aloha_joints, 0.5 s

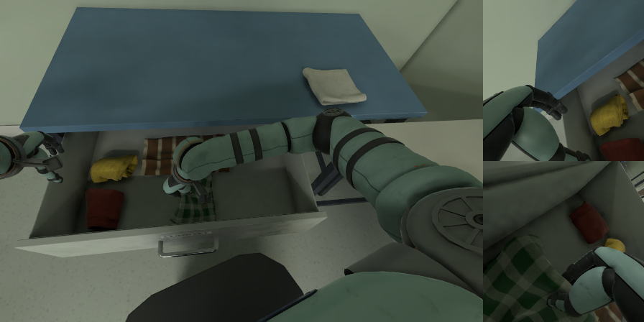R joints 61 34 -75 101 68 -69 26, 420 -19 694, 1 -26 -97, 29 92 -25, 1, tips 13 28 105, 18 42 105, 7 42 105. L joints 72 71 -68 126 69 -86 104, 499 198 873, 0 0 -100, -100 1 0, 58, tips 12 -4 104, 18 -75 106, 4 -75 105. Torso joints 194. Base. Head -24 50. Camera 158 -31 1296, 43 -26 -86, -40 -91 8
[1.254, 1.238, -1.185, 2.197, 1.209, -1.499, 1.816, 0.72, 0.012, -0.004, 0.104, 0.018, -0.075, 0.106, 0.004, -0.075, 0.105, 1.073, 0.602, -1.315, 1.760, 1.186, -1.204, 0.459, 0.01, 0.013, 0.028, 0.105, 0.018, 0.042, 0.105, 0.007, 0.042, 0.105, 0.194, 0.000, 0.000, 0.000, -0.419, 0.873]

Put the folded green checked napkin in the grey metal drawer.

[1.253, 1.238, -1.184, 2.197, 1.209, -1.498, 1.816, 0.72, 0.012, -0.005, 0.104, 0.018, -0.075, 0.106, 0.004, -0.075, 0.106, 1.050, 0.535, -1.292, 1.683, 1.122, -1.108, 0.408, 0.00, 0.016, 0.059, 0.089, 0.015, 0.023, 0.095, 0.004, 0.034, 0.099, 0.194, 0.000, 0.000, 0.000, -0.418, 0.873]
